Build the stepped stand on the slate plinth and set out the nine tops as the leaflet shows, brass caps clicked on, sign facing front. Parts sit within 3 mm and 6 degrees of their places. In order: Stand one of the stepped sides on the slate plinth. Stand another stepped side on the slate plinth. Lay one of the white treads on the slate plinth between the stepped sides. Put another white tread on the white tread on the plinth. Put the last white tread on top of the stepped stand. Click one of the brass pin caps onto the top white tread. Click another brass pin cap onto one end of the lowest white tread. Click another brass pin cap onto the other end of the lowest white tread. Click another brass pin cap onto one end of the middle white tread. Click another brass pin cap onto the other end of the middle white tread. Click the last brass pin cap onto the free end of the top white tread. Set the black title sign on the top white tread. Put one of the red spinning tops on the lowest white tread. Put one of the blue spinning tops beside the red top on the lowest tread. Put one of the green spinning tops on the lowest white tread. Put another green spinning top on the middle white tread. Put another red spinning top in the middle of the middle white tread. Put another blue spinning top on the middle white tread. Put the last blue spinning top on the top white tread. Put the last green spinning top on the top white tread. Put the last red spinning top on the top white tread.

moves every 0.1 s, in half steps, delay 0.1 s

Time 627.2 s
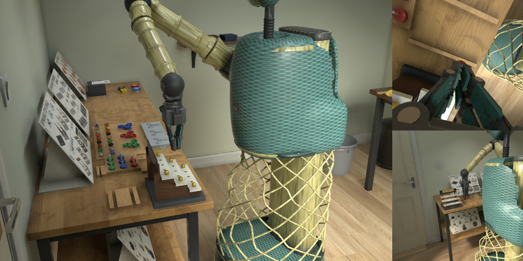C521 R481655605500600500591500542005e440532695

R528494460500458500500
R526494459498458499500e493520465
R522494458498458499500e491524466
R520494458500458500500e494522463
R519494453500458500500
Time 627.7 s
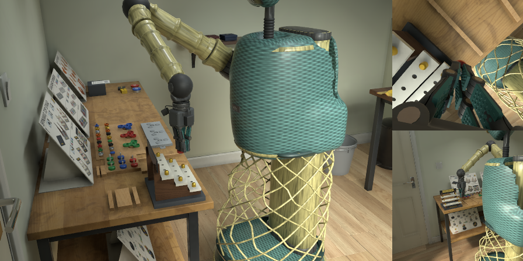C521 R488654594500600500567500574005e439537685

R520494452500458500500
R518494451500460500500
R518494451500460500500e496526462
R518494451498458499500
R516494450498458499500
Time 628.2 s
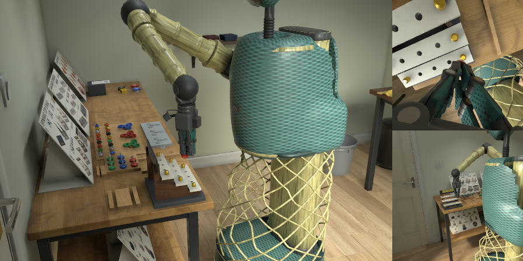C521 R493652581500600501533500595005e439543673

R518494451500458500500
R518494451500458500500e503524459
R516494450500458500500e502524461
R515496454498460499500e504524462
R516500459499464502500e504524464
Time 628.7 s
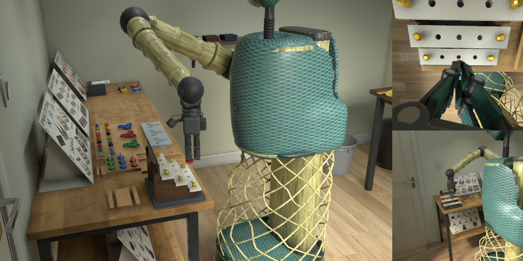C521 R497650567500600501493499600005e440549662

R512516466499472502500e501530465
R509536475500480500500e500528471
R503540488498490499500e499522481
R501534496
R500518500
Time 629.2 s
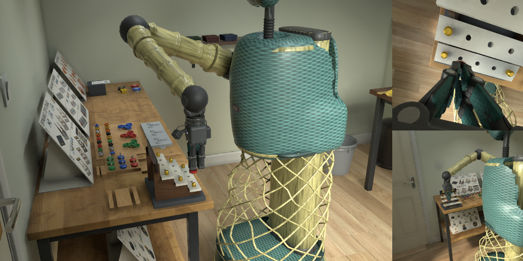C521 R500657560500600500473500596005e440555655

R502506501500500500500
hold
hold
R492506500
R486512498
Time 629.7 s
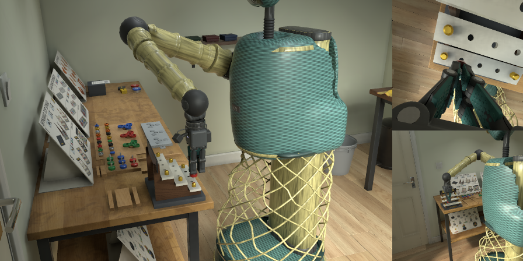C521 R500659560500600500473500596005e440556655

R490516499
R498516499
R502518501
R500518500
R500512500
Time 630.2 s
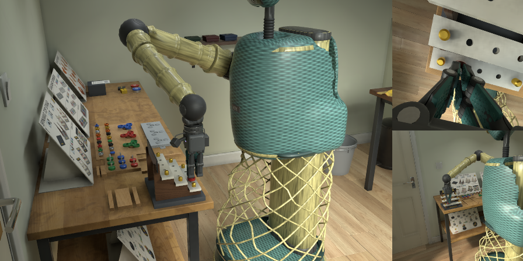C521 R498664560500600500473500596005e440558654

hold
hold
R500500500500500500513
hold
hold
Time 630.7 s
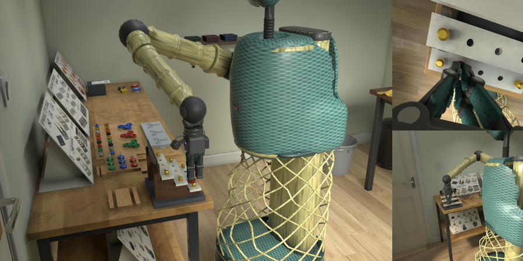C521 R498664560500600500473500596010e440558654

hold
R500496500e498504501
R500484500e498498506
R499468502e499488510
R497446510e500474523
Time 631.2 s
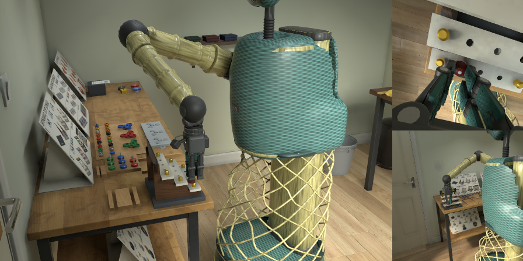C521 R498662560500600500473500596019e440557655

R492436523500500500503e498466539
R480450548e485470560
R469474572e475482576
R461498589e469492589
R457512594e470498593
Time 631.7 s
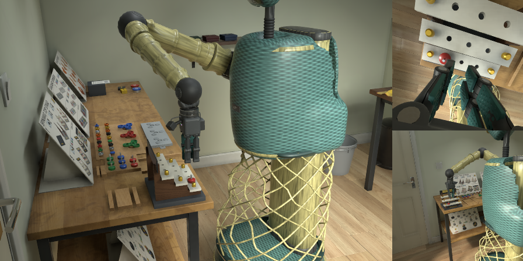C521 R492651573500600499473500596022e435551673

R453518593e469504595
R445520593e470510600
R433520583e475514599
R424518572e479516596
R415518557e482524586
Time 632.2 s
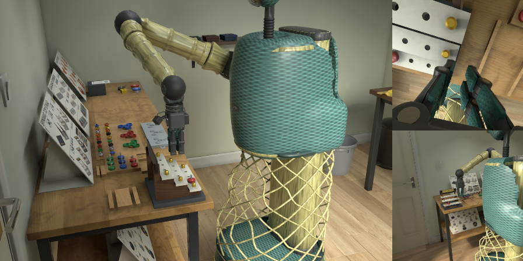C521 R477656597500600499473501596022e427553700

R407518545e485528577
R398520530e487528561
R393518518e489526547
R393516510e490528537
R398516507e492524527
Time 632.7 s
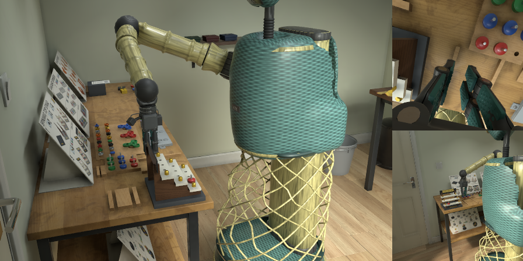C521 R450661606501600500473500596022e423562717

R407516505e495520519
R426516504e494518513
R456520502e495516505
R482520499e497512497
R496512499
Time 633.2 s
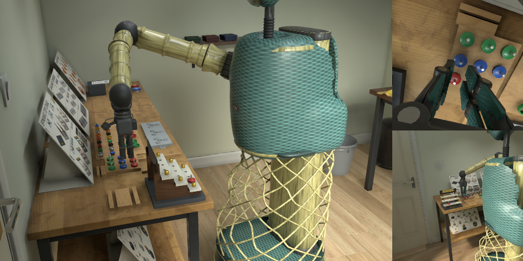C521 R431666608501600500473500596022e422567720

hold
hold
hold
R502512499
R502522499
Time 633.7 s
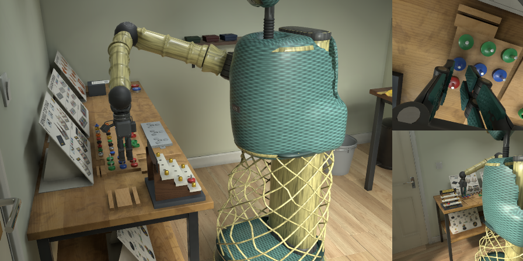C521 R430667608500600500473500596022e422567720

R501528498
R500526500
R500516500
hold
hold
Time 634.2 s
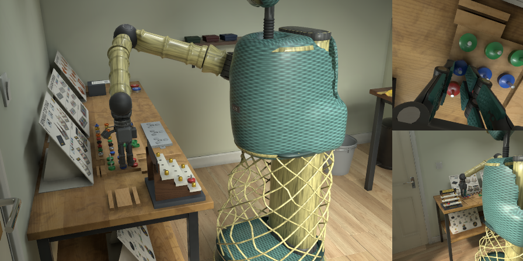C521 R430673608500600500473500596022e421569719

R502498499500500500478
hold
hold
R500500500
R500498500
R500486500e500500506
